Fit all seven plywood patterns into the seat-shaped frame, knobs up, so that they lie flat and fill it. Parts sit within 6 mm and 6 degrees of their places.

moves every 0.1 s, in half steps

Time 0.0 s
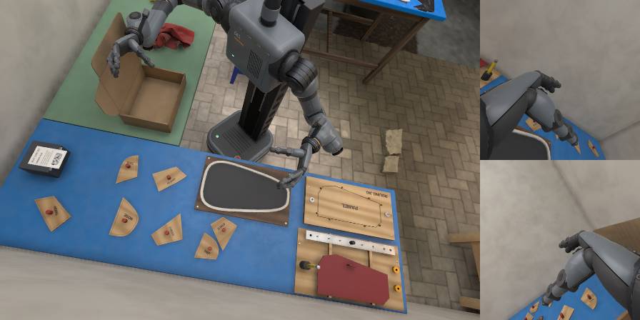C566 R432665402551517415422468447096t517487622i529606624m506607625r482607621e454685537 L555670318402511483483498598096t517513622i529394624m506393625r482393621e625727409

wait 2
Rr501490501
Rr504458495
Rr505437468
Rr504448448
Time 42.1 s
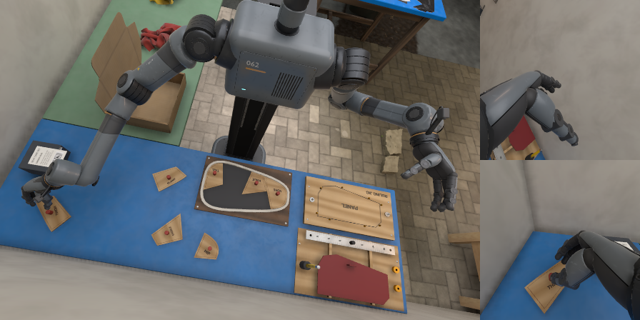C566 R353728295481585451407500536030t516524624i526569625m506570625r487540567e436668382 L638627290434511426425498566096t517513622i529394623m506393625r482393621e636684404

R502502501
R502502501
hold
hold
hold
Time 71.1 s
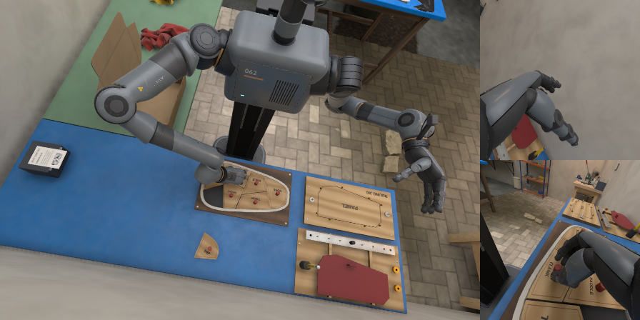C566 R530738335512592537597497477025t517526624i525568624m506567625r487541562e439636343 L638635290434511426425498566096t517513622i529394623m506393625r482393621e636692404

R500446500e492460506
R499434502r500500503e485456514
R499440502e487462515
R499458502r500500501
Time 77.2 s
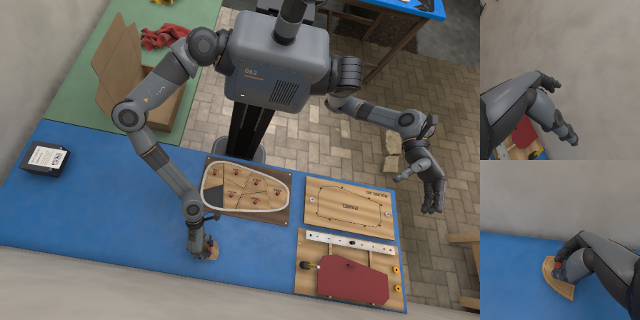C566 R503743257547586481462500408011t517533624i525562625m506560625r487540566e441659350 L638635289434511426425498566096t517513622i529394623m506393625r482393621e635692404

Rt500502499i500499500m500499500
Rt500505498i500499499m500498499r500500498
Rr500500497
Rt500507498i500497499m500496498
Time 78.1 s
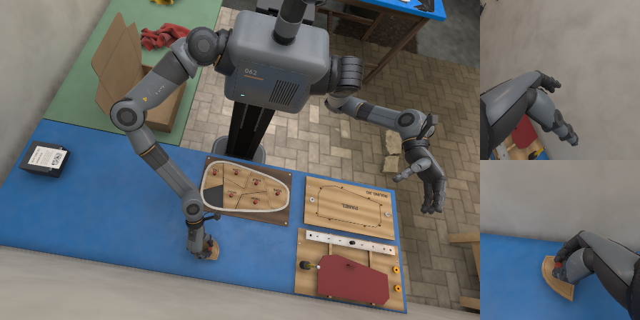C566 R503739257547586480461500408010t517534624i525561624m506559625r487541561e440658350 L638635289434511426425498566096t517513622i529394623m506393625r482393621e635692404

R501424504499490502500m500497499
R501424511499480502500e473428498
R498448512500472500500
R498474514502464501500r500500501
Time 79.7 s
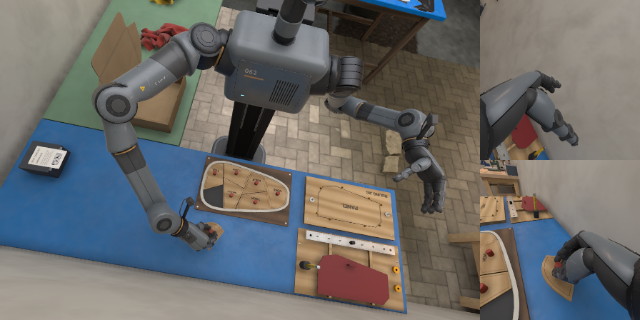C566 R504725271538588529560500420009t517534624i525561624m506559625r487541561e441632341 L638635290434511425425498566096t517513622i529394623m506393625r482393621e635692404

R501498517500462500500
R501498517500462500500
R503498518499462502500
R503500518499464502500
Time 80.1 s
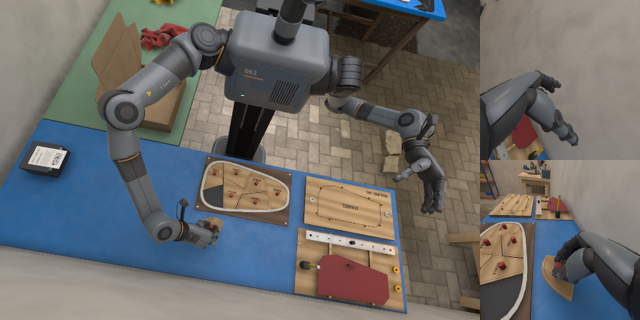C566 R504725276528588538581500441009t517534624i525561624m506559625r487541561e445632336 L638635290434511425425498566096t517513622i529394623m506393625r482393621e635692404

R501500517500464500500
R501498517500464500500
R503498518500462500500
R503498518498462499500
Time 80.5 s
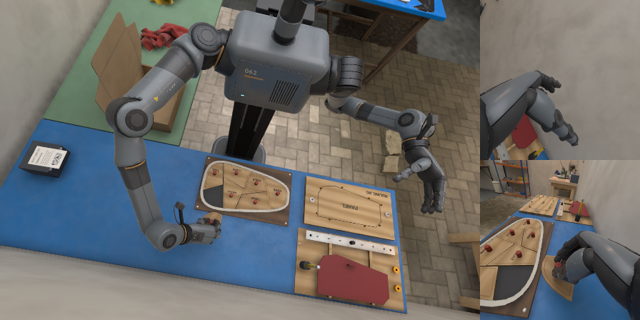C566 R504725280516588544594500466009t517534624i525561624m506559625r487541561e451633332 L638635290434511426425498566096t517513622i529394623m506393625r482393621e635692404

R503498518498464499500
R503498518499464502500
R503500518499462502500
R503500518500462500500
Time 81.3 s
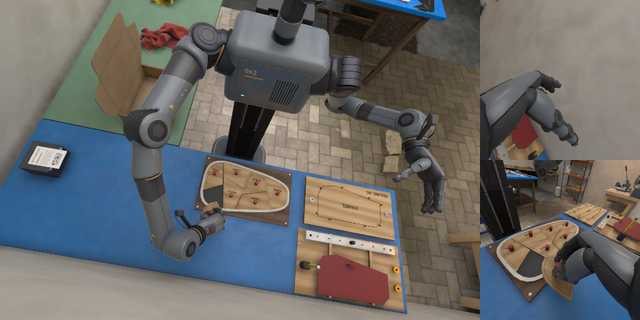C566 R504724288490589544597500523009t517534624i525561624m506559625r487541561e462635326 L638635290434511426425498566096t517513622i529394623m506393625r482393621e635692404

R502498520498462499500e514508496
R502500520498464499500e514506494
R502500520500464500500
R502498520500462500500
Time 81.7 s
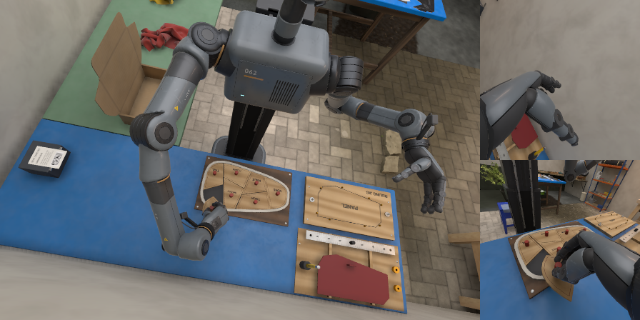C566 R505724292478589539587500549009t517534624i525561624m506559625r487541561e466636324 L638635290434511426425498566096t517513622i529394623m506393625r482393621e635692404

R502498521500462500500
R502498521500464500500
R502498521500464500500
R502498520498462499500
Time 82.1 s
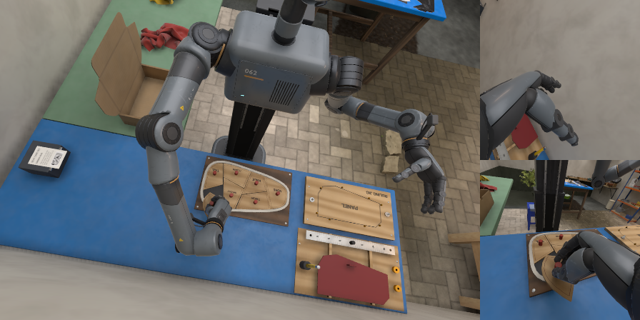C566 R505724296468590530569500572009t517534624i525561624m506559625r487541561e470633322 L638635290434511426425498566096t517513622i529394623m506393625r482393621e635692404

R502498521498462499500
R502498521500464500500
R502498521500464500500
R502498521501462498500
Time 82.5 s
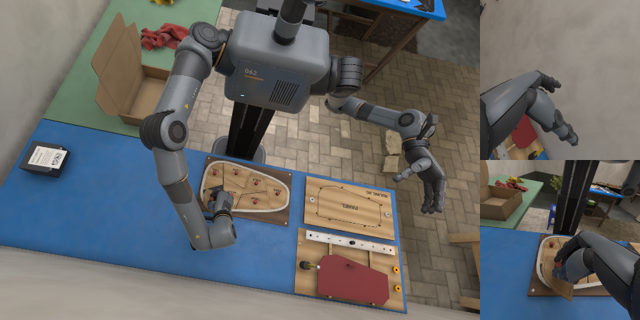C566 R505724301461590519546501589009t517534624i525561624m506559625r487541561e474630321 L638635290434511426425498566096t517513622i529394623m506393625r482393621e635692404

R502498521501462498500
R500500521500464500500
R500500521500464500500
R500506521500464500500
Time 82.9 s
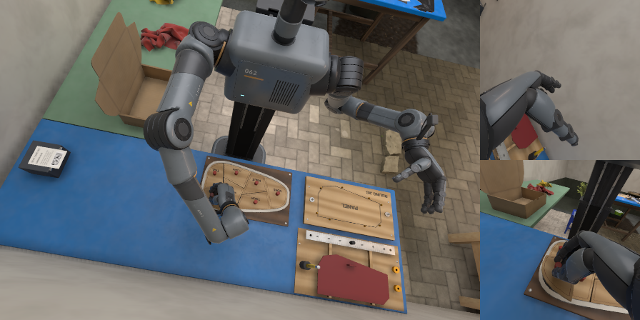C566 R505724305458590508519500598009t517534624i525561624m506559625r487541561e477626320 L638635290434511426425498566096t517513622i529394623m506393625r482393621e635692404

R500526521500466500500
R500546519501468498500
R501554511501480498500e508542500
R501550504
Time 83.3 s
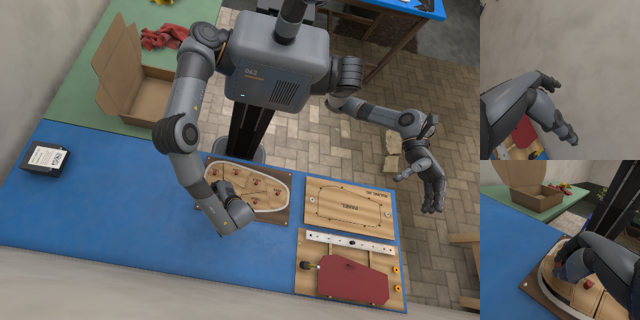C566 R505734308458591500500500600009t517534624i525561624m506559625r487541561e481631320 L638635290434511426425498566096t517513622i529394623m506393625r482393621e635692404

R499532502
hold
R500500500
hold
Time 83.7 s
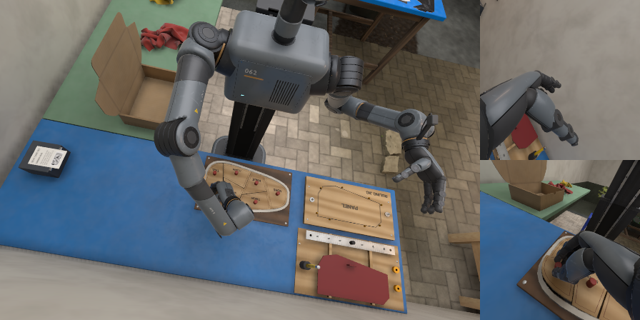C566 R505736308458591500500500600009t517534624i525561624m506559625r487541561e481634320 L638635290434511426425498566096t517513622i529394623m506393625r482393621e635692404

hold
R504504499501500503500
R507510498
R506514500
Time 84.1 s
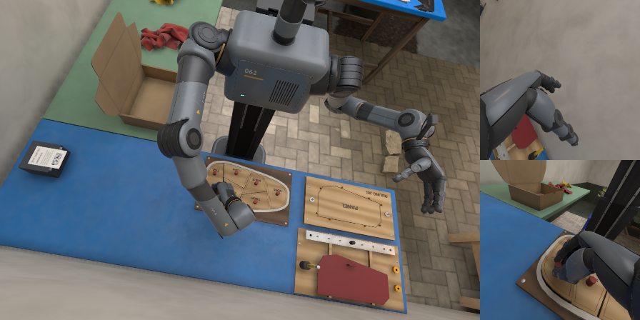C566 R506738308457590501500499600009t517534624i525561624m506559625r487541561e483636320 L638635290434511426425498566096t517513622i529394623m506393625r482393621e635692404

R503514499
R500512500
R499510502
R500506500
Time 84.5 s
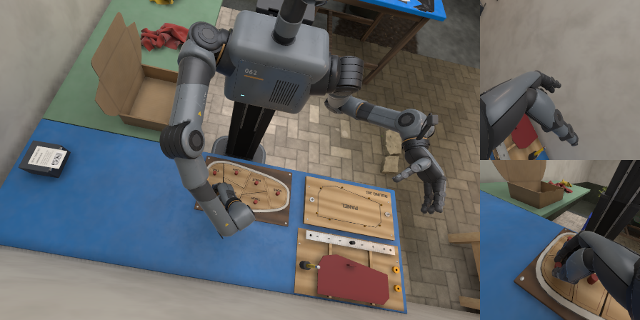C566 R506741308457590501500499600009t517534624i525561624m506559625r487541561e484638320 L638635290434511426425498566096t517513622i529394623m506393625r482393621e635692404

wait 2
Rt501504499i500499500
R498498499t500501500m500499500
Rt500499500i500501500m500501500
R500498500t500499500i500501500m500502500
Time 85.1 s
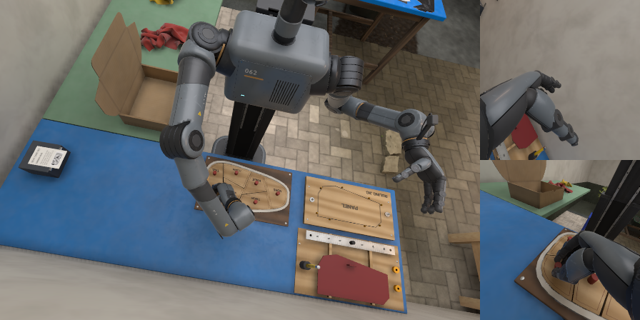C566 R506740308457590500500499600011t517534624i525562625m506559625r487541561e484638320 L638635290434511426425498566096t517513622i529394623m506393625r482393621e635692404

Rt500498500i500502500m500502500
R500494500t500498500i500503500m500503500
R500474500t500494500i501506500m500506500r500500501
R500450500t500491500i501508500m500509500r500499503
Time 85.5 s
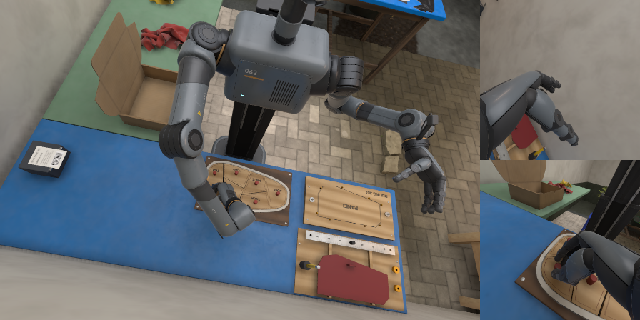C566 R506738308457590500500499600017t517531624i525566625m506563625r487541561e483636320 L638635289434511426425498566096t517513622i529394623m506393625r482393621e635692404

R499426502t500493499i500505500m500507499r500499504
R499406502i500501500
R500400500r500500502
R498404499501500503500
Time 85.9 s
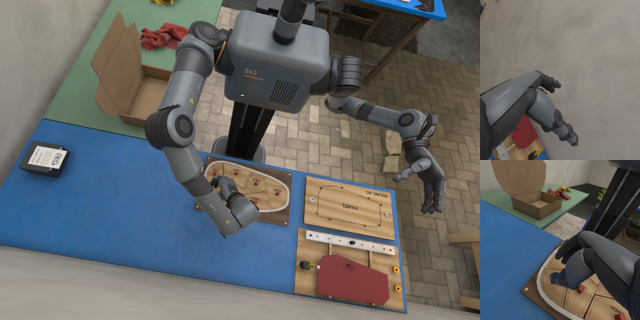C566 R506719308457590500500500600030t517524623i526570625m506570624r487540565e478622320 L638635290434511426425498566096t517513622i529394623m506393625r482393621e635692404

R498422499r500500501
R500444500
R500470500
hold
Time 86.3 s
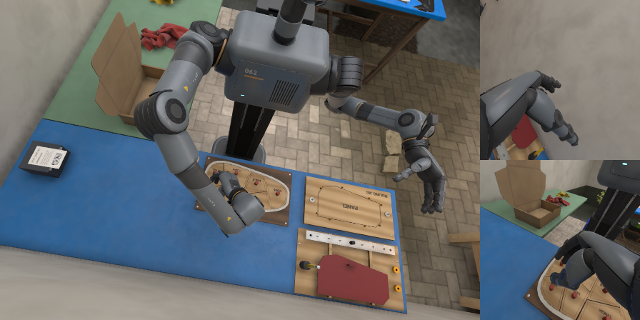C566 R506705308456590500500499600030t517524623i526570625m506570624r487540566e475613322 L638635290434511426425498566096t517513622i529394623m506393625r482393621e635692404

hold
hold
hold
hold
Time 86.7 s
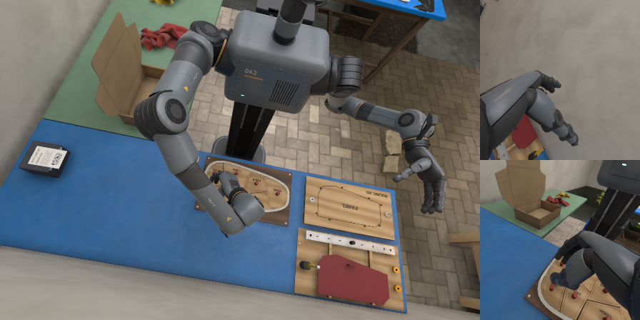C566 R506706308456590501500499600030t517524623i526570625m506570624r487540566e475613322 L638635290434511426425498566096t517513622i529394623m506393625r482393621e635692404

hold
hold
hold
hold
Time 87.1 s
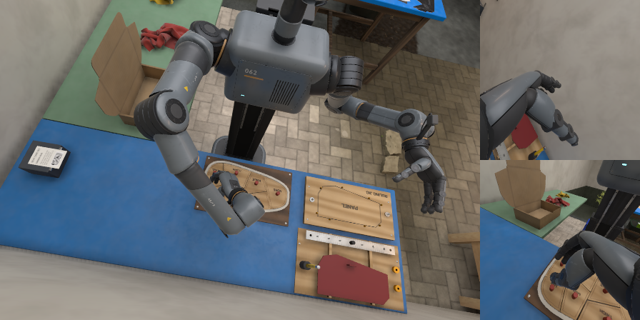C566 R506706308456590501500499600030t517524623i526570625m506570624r487540566e475613322 L638635290434511426425498566096t517513622i529394623m506393625r482393621e635692404

hold
hold
hold
hold
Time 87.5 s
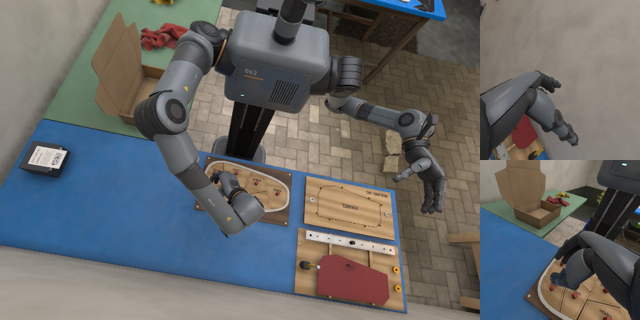C566 R506706308456590501500499600030t517524623i526570625m506570624r487540566e475613322 L638635290434511426425498566096t517513622i529394623m506393625r482393621e635692404

done
